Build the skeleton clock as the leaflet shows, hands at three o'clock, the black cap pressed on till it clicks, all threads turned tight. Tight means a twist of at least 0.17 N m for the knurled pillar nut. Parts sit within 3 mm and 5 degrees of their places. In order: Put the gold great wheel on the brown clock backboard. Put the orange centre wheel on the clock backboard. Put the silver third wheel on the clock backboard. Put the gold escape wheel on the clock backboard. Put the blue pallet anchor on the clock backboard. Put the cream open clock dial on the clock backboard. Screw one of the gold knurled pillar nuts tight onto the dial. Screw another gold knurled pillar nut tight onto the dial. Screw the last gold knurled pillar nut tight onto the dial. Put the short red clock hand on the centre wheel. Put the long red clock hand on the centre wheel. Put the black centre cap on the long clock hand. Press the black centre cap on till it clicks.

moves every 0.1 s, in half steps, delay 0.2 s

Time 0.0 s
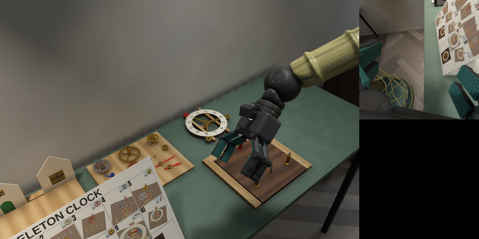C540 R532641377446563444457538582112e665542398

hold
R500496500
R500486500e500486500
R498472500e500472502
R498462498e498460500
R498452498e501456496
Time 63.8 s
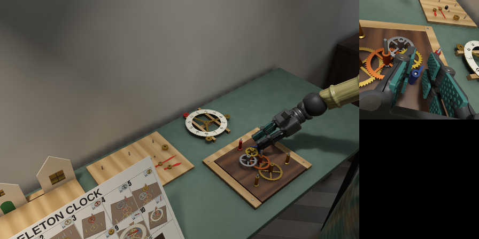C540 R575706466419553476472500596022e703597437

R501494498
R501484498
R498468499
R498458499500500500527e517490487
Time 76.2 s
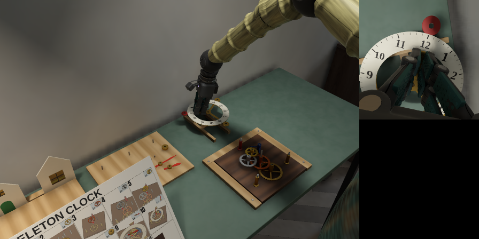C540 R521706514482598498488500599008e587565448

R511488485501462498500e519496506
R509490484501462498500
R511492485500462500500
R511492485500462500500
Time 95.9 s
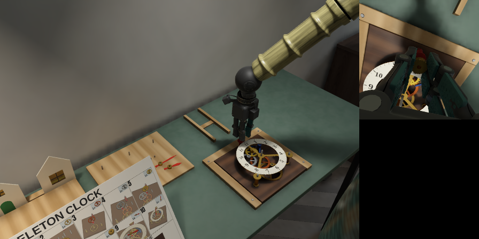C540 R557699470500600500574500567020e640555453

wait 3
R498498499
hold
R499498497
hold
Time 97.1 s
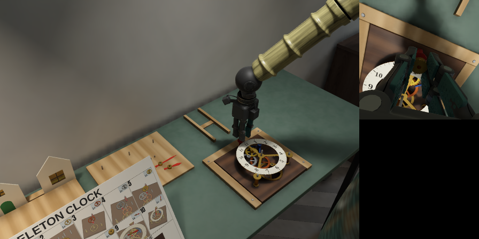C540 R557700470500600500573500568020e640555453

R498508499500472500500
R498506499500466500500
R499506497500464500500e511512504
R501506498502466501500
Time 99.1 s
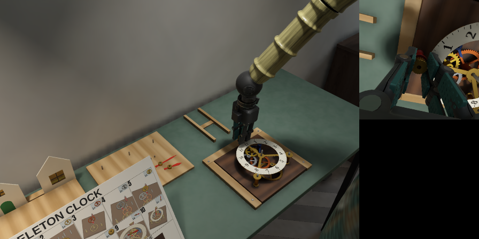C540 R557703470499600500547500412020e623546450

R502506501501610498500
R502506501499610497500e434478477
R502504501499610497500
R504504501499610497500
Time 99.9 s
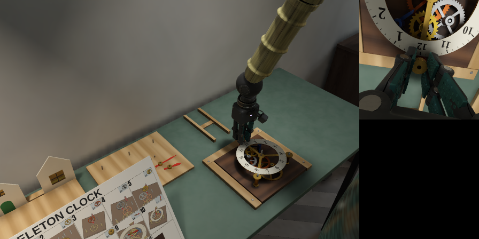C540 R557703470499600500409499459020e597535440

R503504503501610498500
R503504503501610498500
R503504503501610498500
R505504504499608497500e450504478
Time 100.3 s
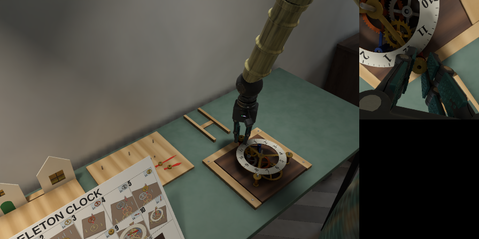C540 R557704470498600500408499539020e586533435

R505502504499610497500
R505502504501608498500e451504476
R503502503501576498500
R503502503501534498500
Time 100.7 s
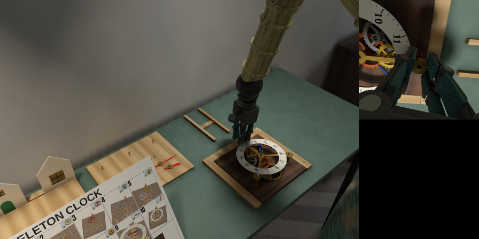C540 R557704470498600499465500594020e576533430

hold
hold
R505502504501480498518
R505502504501454498500
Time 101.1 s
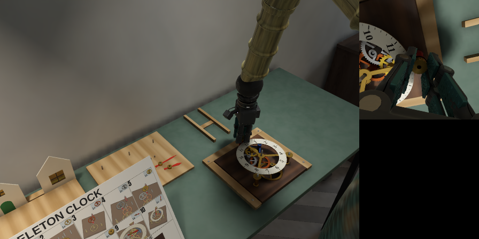C540 R557704470499600500488500599020e572533428

R502502501501426498500
R501500498500404500500
R499498497500396500500e547498524
R500498500502396501500
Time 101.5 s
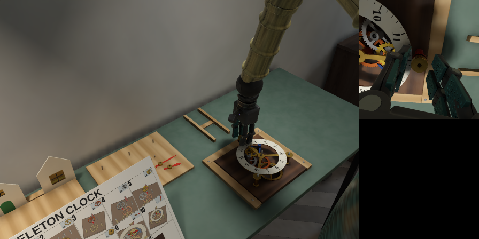C540 R557704470500600500448500586038e575533430

R498500499500396500500
R498500499500396500500
R498498499500396500500
R501498498500396500500e555508524
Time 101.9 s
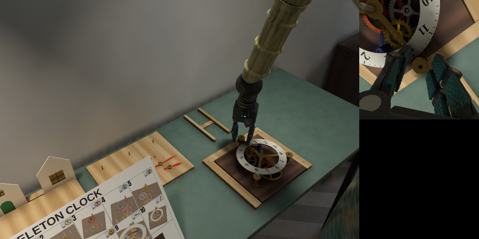C540 R557704470500600500402500522038e585533435

R501500498500396500500
R501500498499398502500
R498500499499396502500
R498500499500396500500
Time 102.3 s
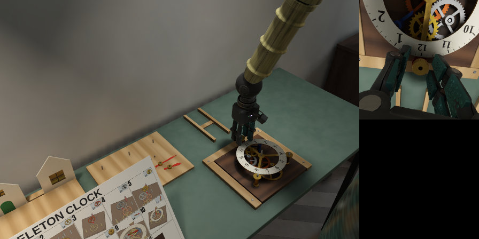C540 R557704470500600500416500445038e596535440

R498500499500396500500e562522524
R501500498500396500500
R501500498500396500500e566528523
R499500497499396502500
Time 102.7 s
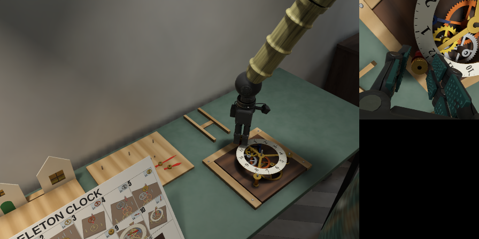C540 R557704470500600500481500402038e609539445

R498498499499396502500
R500500500501394503500
R498500499502394501500e548530514
R499498497500396500500
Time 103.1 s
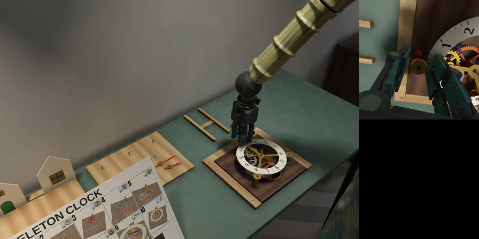C540 R557704470500600500557500418038e622546450

R499498497500396500500
R501500498499396502500
R498500499499396502500e537528508
R498500499500396500500
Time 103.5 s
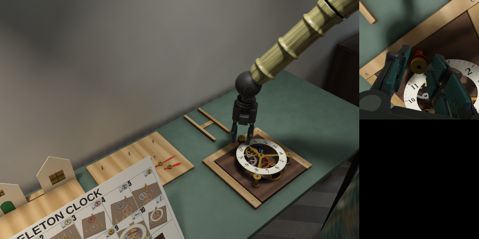C540 R557704470500600500599500484038e632552452

R500500500502394501500e523522505
R498498499502398501500
R499498497500416500500e524518504
R499500497500448500476
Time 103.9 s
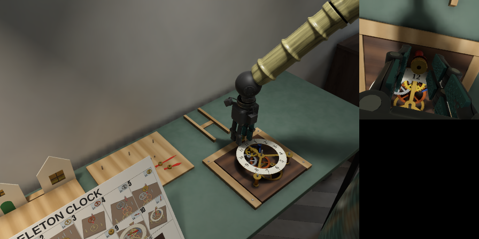C540 R557704470500600500586500551038e638557453

R500500500500512500500
R500500500500572500500
R498498499500598500500e482482496
R498498499500604500500
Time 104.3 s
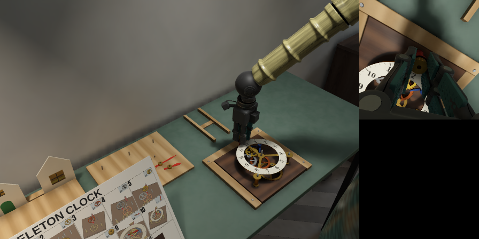C540 R557704470500600500570500571020e640559454

R500498500500606500493
R500498500500606500504e471476493
R500498500501606498500
R500498500499606497500e469474492
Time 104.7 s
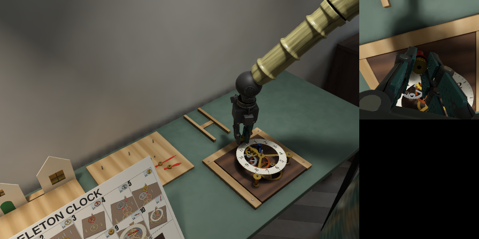C540 R557704470499600500600501501020e635554453

R500498500498606499500
R500498500501606498500e458472488
R500498500501606498500
R500498500499606497500
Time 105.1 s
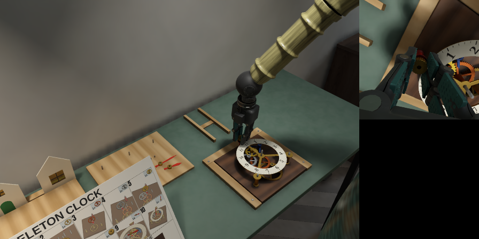C540 R557704470499600500570501428020e628549451

R502498501499604497500
R502498501501604498500
R502498501501606498500e438472478
R502498501499606497500
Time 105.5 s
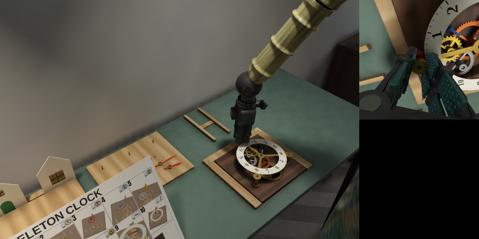C540 R557704470499600500497500400020e617543448

R502498501499606497500
R502498501501606498500
R502498501501606498500
R502498501501606498500
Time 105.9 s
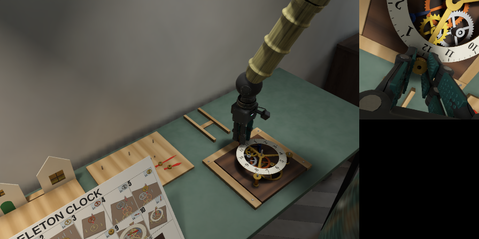C540 R557704470499600500426499433020e604537443

R504498501501604498500e449488477
R504498501499604497500
R504498501499604497500
R502498501501606498500
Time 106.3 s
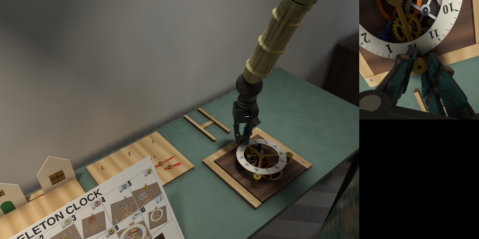C540 R557704470499600500400499507020e592534438

R500498500501606498500
R502496501501604498500
R501496503501606498500
R501496503500602500500
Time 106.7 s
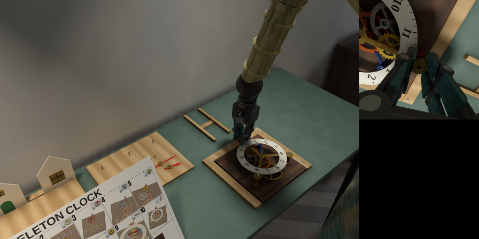C540 R557704470499600500435499576020e581533433

R501496503500564500500
R501496503501524498500
hold
hold
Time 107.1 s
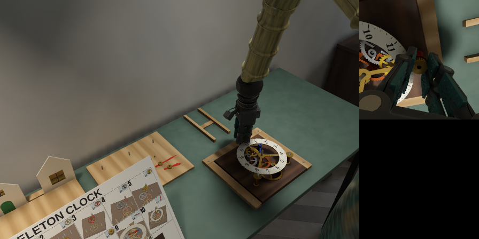C540 R557704470499600500489500599020e573533428

R501496503500476500518e517498507
R501496503500450500500
R500496500500424500500
R499500496500404500500
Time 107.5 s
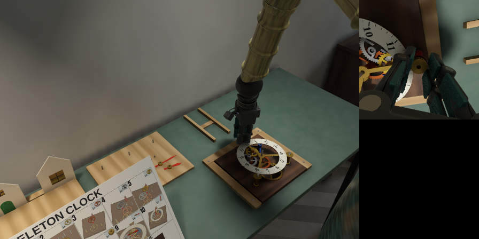C540 R557704470499600500478500598033e573533429

R499500497500396500500
R499500497500396500500e547502524
R501500498500396500500
R501500498500396500500
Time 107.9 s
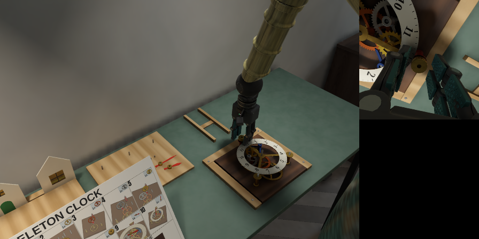C540 R557704470500600500419500559038e581533432

R498500499500396500500
R496500499500396500500
R498500499500394500500e560514528
R501500498500396500500
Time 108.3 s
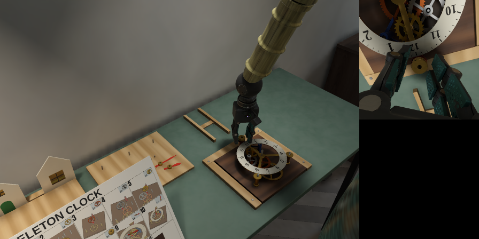C540 R557704470500600500402500483038e591534437

R503500499499396502500
R501500498499394502500
R498500499500396500500
R498500499500396500500
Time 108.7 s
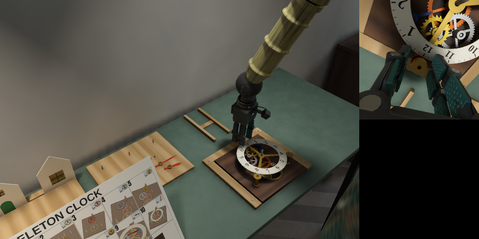C540 R557704470500600500436500423038e604537443

R499500497499396502500e568530522
R499500497499394502500
R498500499500394500500e555532518
R498500499502394501500
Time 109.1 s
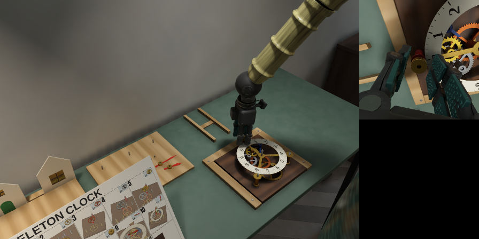C540 R557704470500600500520500402038e618543448

R499498497501396503500
R499498497499396502500e545530510
R501500498500396500500
R500500500500394500500e535528509
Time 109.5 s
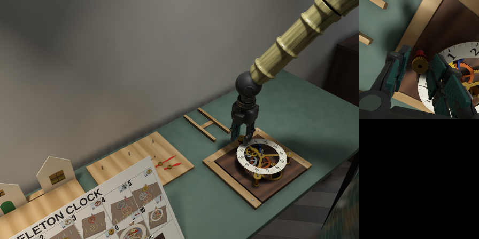C540 R557704470499600500579501439038e628549451

R496498499500394500500
R498500499500396500500e527524507
R499500497499398502500
R500500500499400502500
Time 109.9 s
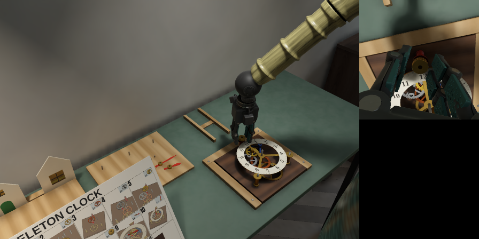C540 R557704470500600500597500524038e636555453

R501500498502418501500e516518503
R498500499502446501476
R499500497500506500500
R498498499500566500500
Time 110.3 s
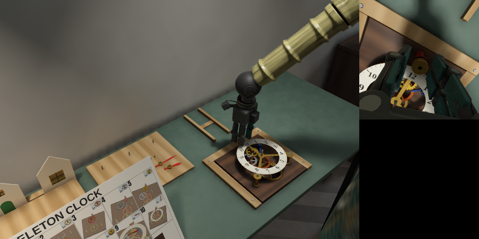C540 R557704470500600500565500576038e641560454

R498498499500596500500e484484497
R498498499500604500500
R498498499500606500493
R498498499500606500504e475478494
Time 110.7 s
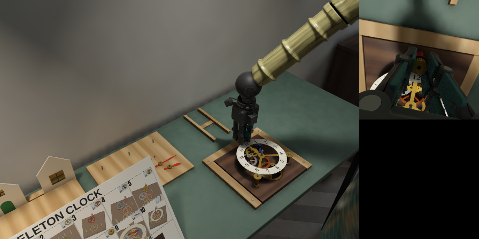C540 R557704470500600500591500541020e639558454

R498498499500606500500
R498498499498606499500
R498498499498606499500e465474491
R498498499501606498500
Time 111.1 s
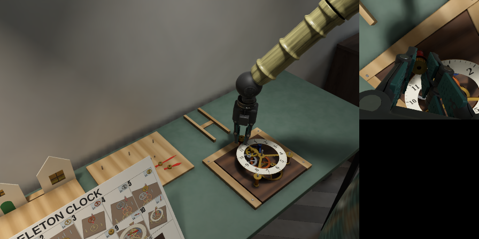C540 R557704470499600500596501473020e633553452

R500498500501604498500e456470488
R500498500501606498500
R500498500499606497500
R500498500499604497500e447472483
